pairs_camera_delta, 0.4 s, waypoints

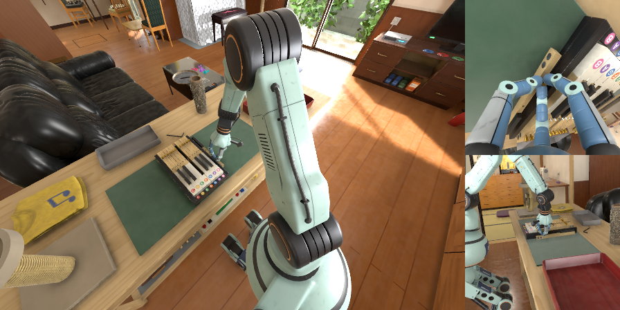R -78 8 760, -25 74 62, -67 34 -67, 4, tips 0 -9 147, 9 5 149, -10 5 148. Base. Camera 673, 0 -57 -82

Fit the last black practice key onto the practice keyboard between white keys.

position x=+0 y=+0 z=+1 grip=-4 thumb thumb_x=+0 thumb_y=+5 thumb_z=-3 index index_x=-17 index_y=-7 index_z=-10 middle middle_x=+17 middle_y=-5 middle_z=-10 | base forward=+0 left=+0 turn_left=+0.0
